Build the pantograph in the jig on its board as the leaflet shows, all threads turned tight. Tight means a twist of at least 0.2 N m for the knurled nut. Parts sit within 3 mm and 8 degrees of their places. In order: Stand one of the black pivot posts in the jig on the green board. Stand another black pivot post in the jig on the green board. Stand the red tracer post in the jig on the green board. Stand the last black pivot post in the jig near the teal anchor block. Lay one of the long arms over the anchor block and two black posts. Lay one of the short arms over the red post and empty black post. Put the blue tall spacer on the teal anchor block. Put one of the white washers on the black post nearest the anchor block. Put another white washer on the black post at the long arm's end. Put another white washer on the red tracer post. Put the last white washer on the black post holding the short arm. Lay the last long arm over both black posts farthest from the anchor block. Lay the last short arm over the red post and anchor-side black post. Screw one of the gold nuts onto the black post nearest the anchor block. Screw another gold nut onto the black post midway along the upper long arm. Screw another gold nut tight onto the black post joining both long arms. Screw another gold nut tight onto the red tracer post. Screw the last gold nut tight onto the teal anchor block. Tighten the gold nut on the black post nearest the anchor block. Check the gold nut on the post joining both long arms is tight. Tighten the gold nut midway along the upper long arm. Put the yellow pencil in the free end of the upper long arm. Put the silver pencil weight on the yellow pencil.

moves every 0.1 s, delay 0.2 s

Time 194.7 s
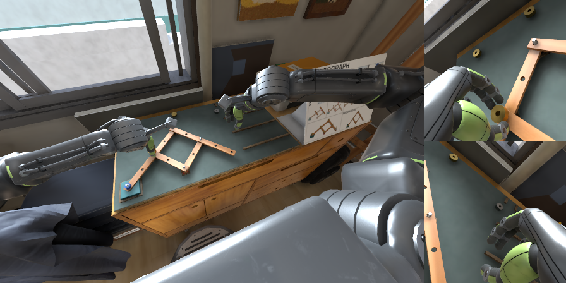C551 R521590344500600500465500594030t515524624i524569626m506569625r490541566l479539559e606538309 L445609327500600499549499413024t515473624i524433625m506435625r490460566l479461559e389563268 E479551

L500499499500506500500m500499500
L500499499500525500500i500504500
L500499498500544499500t500496500i499500500m500503499
L499499498500552499500t501489498i499502499m500506498r500499498l500500499e475491467
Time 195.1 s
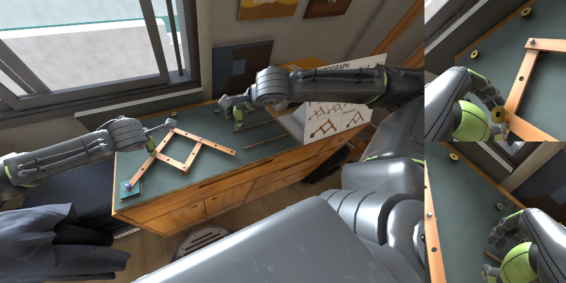C551 R521590344500600500465500594030t515524624i524569626m506569625r490541566l479539559e606538309 L445609327500600499545499411023t515475624i524438625m506437626r490460566l479461559e388563267 E479551

Re500498499 L500499498501553499500t501484496i499506498m500509497r500500497l501500497e482480473
L500499499501548499500t500484495i499508497e488472484
L500498499501541499500t499484495i499509497m499510496r500500497e495474494
L500498499501537499500t499485496r500500497l501500497
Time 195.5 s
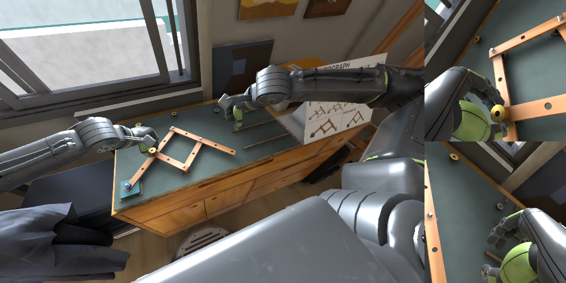C551 R521590344500600500465500594030t515524624i524569626m506569625r490541566l479539559e606538309 L446609327500600498475498403019t516472624i523438625m507438625r490460564l479461558e379558255 E479551

L500498499500537499500
L500498499500538499500m500509497r500500497e505505509
L500499499501538500500r500499497l500500498
L500499499501543500500
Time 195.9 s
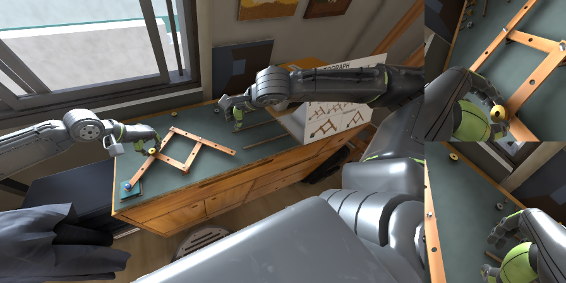C551 R521590344500600500465500594030t515524624i524569626m506569625r490541566l479539559e606538309 L445609327500600499426499433018t516472624i523439625m506439625r490460561l479461555e378553254 E479551

L500499498500550500500
L500499498500554500500t499484495i499507498r499499498l500499499e528507534
L500499498501555500500
L500499498501556500500
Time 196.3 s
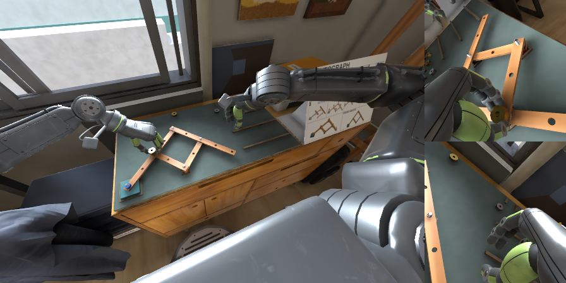C551 R521590344500600500465500594030t515524624i524569626m506569625r490541566l479539559e606537309 L446609327500600499400500492019t516472624i523439625m506439625r491460558l479461553e385557263 E479551

L500499498500555500500r500499499l500499499e541496535
L499499498500536501500
L499498498500514501500
L498499498t499484496r500498499l500499499
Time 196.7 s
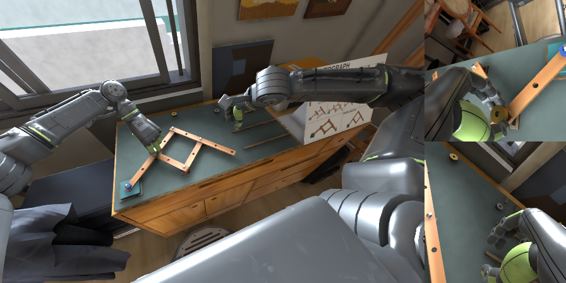C551 R521590343500600500465500594030t515524624i524569626m506569625r490541566l479539559e606537309 L446609326501600500427501568018t516472624i524439625m507439626r490459557l478460552e400558278 E479551

hold
hold
hold
L500499499500499500500t499490498i499504499m500506498
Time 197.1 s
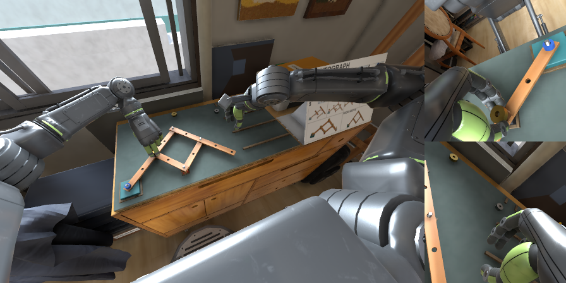C551 R521590343500600500465500594030t515524624i524569626m506569625r490541566l479539559e606537309 L445609326501600499436501577018t515472624i524439625m507439626r490457556l478458551e403557280 E479551

L500498499500498500500t500498500i500501500m500501500
L500498499500497500500t500502500i500498500m500498500
L499499499500493500500t500503500i500496500m500496500
L499499499500474500500t500506499i500493499m500491499r500501501l500501501
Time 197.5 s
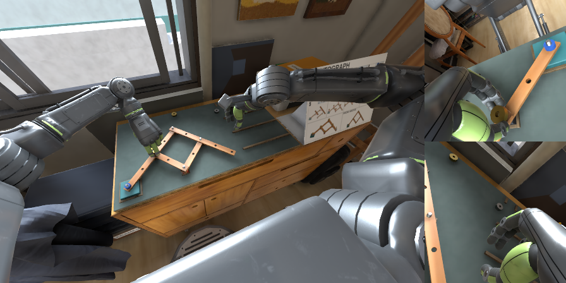C551 R521590343500600500465500594030t515524624i524569626m506569625r490541566l479539559e606537309 L445609326501600499434501576020t515473625i523439625m507438626r490457556l478458550e403557280 E479551

L499499499501454500500i500493500r500501502l500501503e466501473
L499499499500444500500t500501500m500495500r500502506l501503504
L499499499500443500500m500499500r500501504l501502506
L499499499501446500500r500502507l501501503e469493463
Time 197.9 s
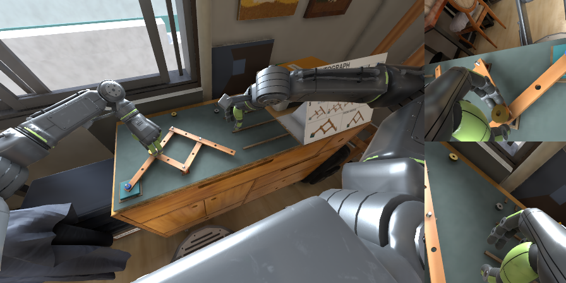C551 R521590343500600500465500594030t515524624i524569626m506569625r490541566l479539559e605537309 L445609326500600499411500546032t515478624i524432625m507430625r490458557l478459551e395558274 E479551

L500498500501449500500r500501505l500500502e476482469
L500498500501455499500r500501504l500500502
L500498499501461499500r500500502e490481484
L500498499500465499500
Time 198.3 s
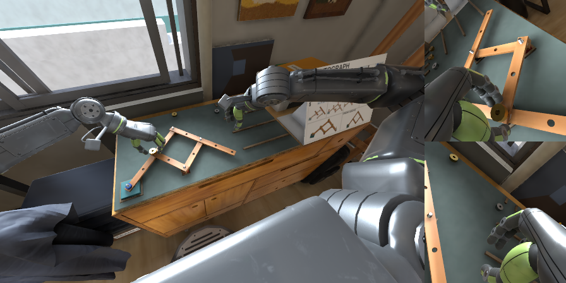C551 R521590344500600500465500594030t515524624i524569626m506569625r490541566l479539559e606538309 L445609327499600499406499467033t515477624i524430625m507429625r490460564l478461556e382554259 E479551

L500499499500466499500l501500502e497489494
L500500499500465500500e498509498
L500499499500464500500
L499499500500462500500
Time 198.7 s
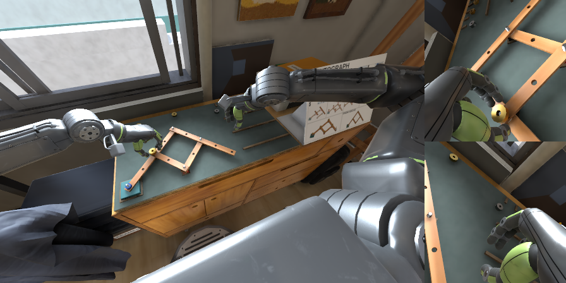C551 R521590344500600500465500594030t515524624i524569626m506569625r490541566l479539559e606537309 L445609327500600499437500422033t515477624i524430625m507429625r490460566l478461558e378547254 E479551

L499499500500457500500
L500499500500452500500
L500499500500448500500
L499499499500447501500
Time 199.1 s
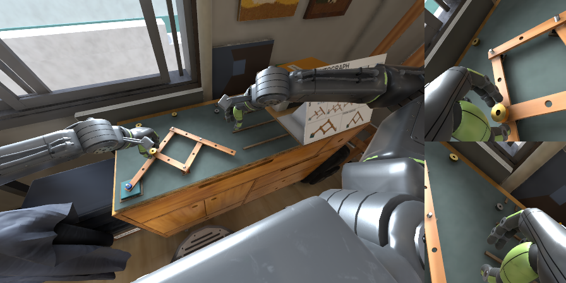C551 R521590344500600500465500594030t515524624i524569626m506569625r490541566l479539559e606538309 L445610327500600499490499400033t515477624i524430625m507429625r490460566l479461560e380552257 E479551

L499499499500464501500
hold
hold
hold
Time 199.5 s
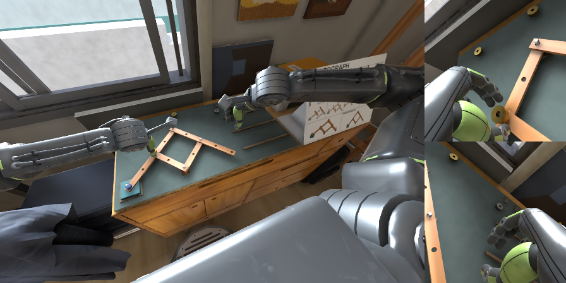C551 R521590344500600500465500594030t515524624i524569626m506569625r490541566l479539559e605538309 L445609327501600500555500417033t515477624i524430625m507429625r490460566l479461560e390555269 E479551

hold
Lt500495500i500504500m500505500
L500500499499501500500
Lt500495500i500504500m500505500
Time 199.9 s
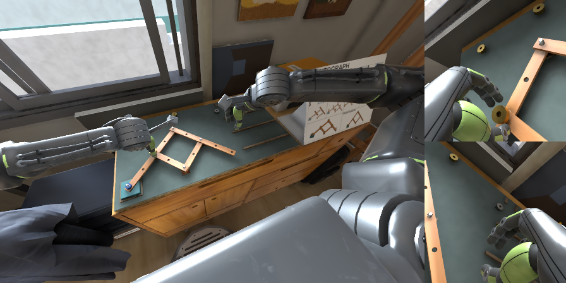C551 R521590344500600500465500594030t515524624i524569626m506569625r490541566l479539559e606538309 L445609327500600500557499418033t515477624i524430625m507429625r490460566l479461560e391555270 E479551

L500499499500502500500t500501500i500504500m500505500
Li500504500m500505500
L499499499501502500500i500504500m500505500
Li500504500m500506500
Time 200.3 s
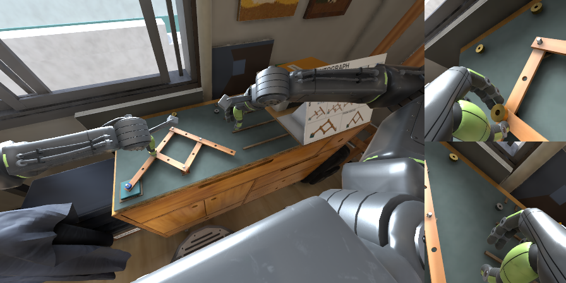C551 R521590344500600500465500594030t515524624i524569626m506569625r490541566l479539559e606538309 L445610327500600499555499417024t515473625i524435625m507435625r490460566l479461560e390555270 E479551

L500499498500505500500i500504500m500501500
L500499499500522500500i500505500e486494485
L500500499500540500500t500494499i500501500m499503499
L500499498500548499500t501487498i499503499m499506498r500500498l500499498
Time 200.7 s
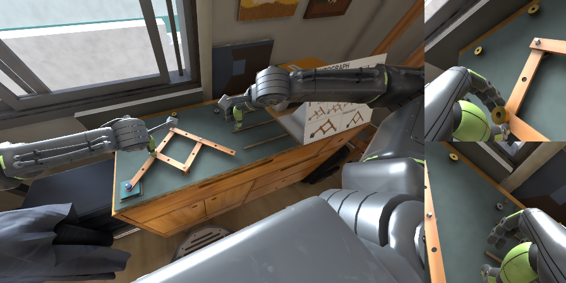C551 R521590344500600500465500594030t515524624i524569626m506569625r490541566l479539559e606538309 L445609327500600499551499414022t515476625i524439625m507440626r490460566l479461560e389555269 E479551

L500499498500550499500t501482495i498506497m499509496r500500497l500500497e479494470
Re501500500 L500499498500546499500t501482495i498509496m500509496e487485479
Re501500500 L500499498500542499500t500484495i498510496r500500497l501500497e494477488
L500498499501539499500t499484496r500500497e499481496
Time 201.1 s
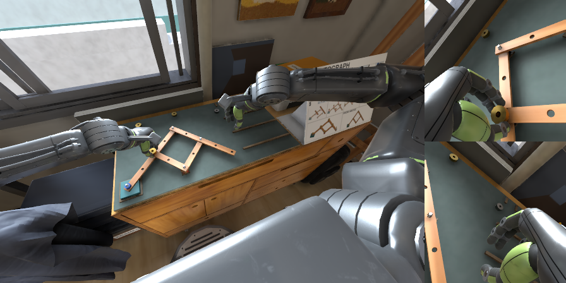C551 R521590344500600500465500594030t515524624i524569626m506569625r490541566l479539559e606537309 L445609327500600498488498401019t516473625i524439626m506440625r490460564l479461558e380552257 E479551

L500498499501536499500l501499498
L500498499501534499500r500500497l500500498
L500499499500535499500t498489497i499507498m500506498l500500498
L500499499500538500500r500499497l500500498
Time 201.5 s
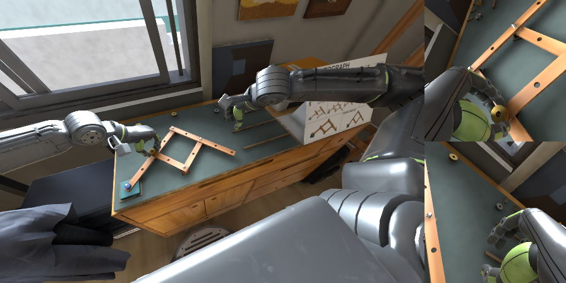C551 R521590344500600500465500594030t515524624i524569626m506569625r490541566l479539559e606537309 L445609327500600499435499424018t517473624i523439625m506441625r490460561l479461555e379546254 E479551

L500499498500542500500t497489497l500499498
L500499498500546500500
L500499498501549500500r499499498e524508531
L500499498501551500500
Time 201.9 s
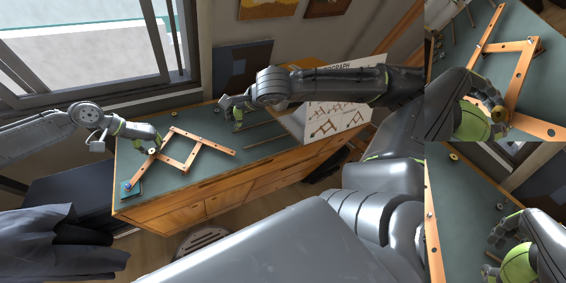C551 R521590344500600500465500594030t515524624i524569626m506569625r490541566l479539559e606537309 L446609327500600499404500471019t516473624i524439625m506440626r491459558l479460552e382553260 E479551

L499499498500552500500t499488497r499499499l500499499
L499499498500550500500r500498499e538499535
L499499498500546500500t499486497m500507497
L499499498500530501500t499485496i499508498m500508497
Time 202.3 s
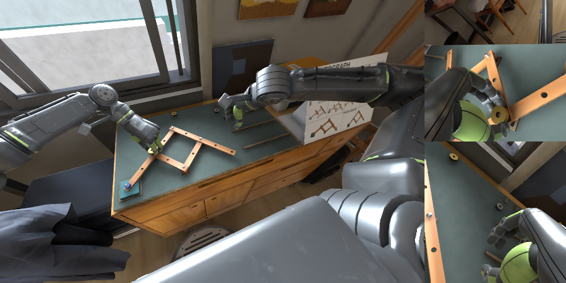C551 R521589343500600500465500594030t515524624i524569626m506569625r490541566l479539559e606537309 L446609327501600499410501544019t515474624i524439625m506441626r490458556l479459551e394556273 E479551

L499499498t499483495i498509497m500509496
Lt499486496i499508497m500507497
Lt499488497i499506498m499506497
L499499499500500500500
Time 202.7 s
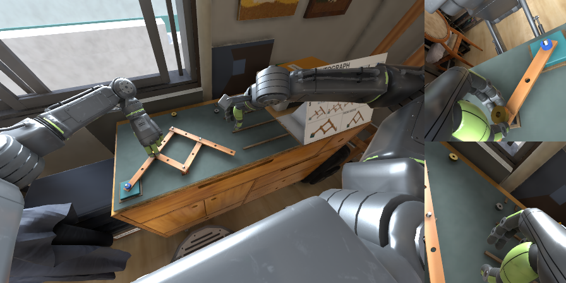C551 R521590343500600500465500594030t515524624i524569626m506569625r490541566l479539559e605537309 L445609326500600499438501579018t515473624i524440625m507441626r490457556l478459551e404556281 E479551

hold
hold
hold
hold
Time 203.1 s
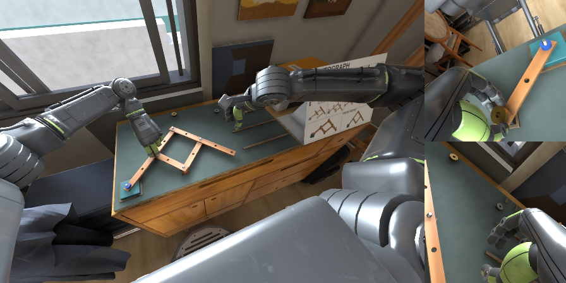C551 R521590343500600500465500594030t515524624i524569626m506569625r490541566l479539559e606537309 L445609326500600499438501579018t514474624i524440625m506441625r490457556l478459551e404556281 E479551

L500498499500498500500t500492498i499504499m500504499
L500498499500497500500t500498500i500501500m500501500
L499499498501497500500t500501500i500499500m500499500
L499499498501493500500t500503500i500497500m500497500
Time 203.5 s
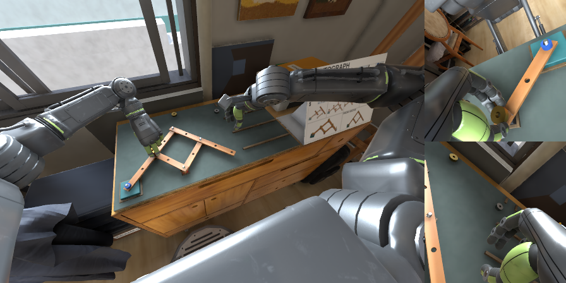C551 R521590343500600500465500594030t515524624i524569626m506569625r490541566l479539559e606537309 L446609326500600499437501578019t514474624i524439625m506440626r490457556l478459551e404556281 E479551

L500499499500474500500t500505500i500493500m500493500e482500487
L500499499500454500500t500506499i500490499m500489499r500501502l501502503
L498498499500445500500t501501500i499493500m500492500r500502506l500502505e461497465
L498498499500444500500t501498500i499497500r500502504l500501504
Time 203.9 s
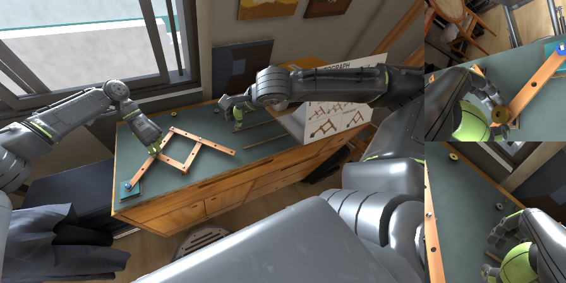C551 R521590343500600500465500594030t515524624i524569626m506569625r490541566l479539559e605537309 L446609326500600499418500557028t514478625i525434626m506435626r490457556l478459551e399556278 E479551

L499498500500444500500r500503504l500501502
L500499500501447500500r500501505l500500502e475485469
L501499500501455499500m501501500e483477475
L501498499501463499500l501500502
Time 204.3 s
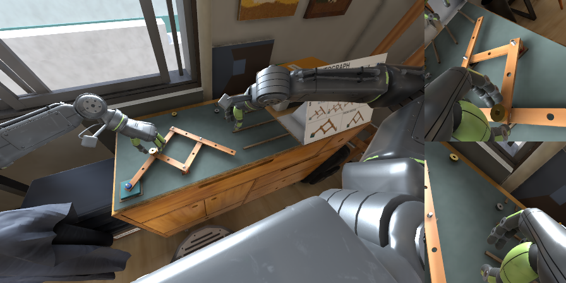C551 R521590343500600500465500594030t515524624i524569626m506569625r490541566l479539559e606537309 L445609327499600498403499478033t515477624i524430625m506429626r490460561l478461555e384554263 E479551

L500499499500467499500r500500502l501500502
L500499499500467500500r500500501
L500499498500468500500l500500502e500492498
L500499499500469500500e499511500
